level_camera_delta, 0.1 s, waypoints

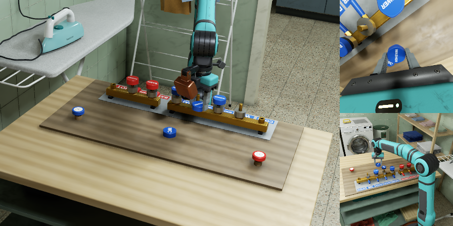R 151 883 1679, 0 100 -1, 76 -1 -65, 46. Base. Camera 1004, 3 48 88, 100 -6 0

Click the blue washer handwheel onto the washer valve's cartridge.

R503478596500608500490 B500500500
